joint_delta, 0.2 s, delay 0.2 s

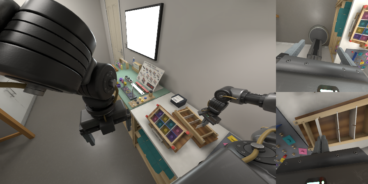R joints 51 92 -74 97 -67 -1 11, 301 -647 979, -1 1 -100, 99 -10 -1, 2. L joints 137 -1 -95 120 -58 37 -140, 317 -20 1284, 0 0 -100, 0 -100 0, 110. Torso joints 876. Base. Camera 131 -36 1586, 73 -32 -60, -40 -91 0

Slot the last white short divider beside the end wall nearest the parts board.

R493482497482511488480498 L499500499499500500499500 B500500500
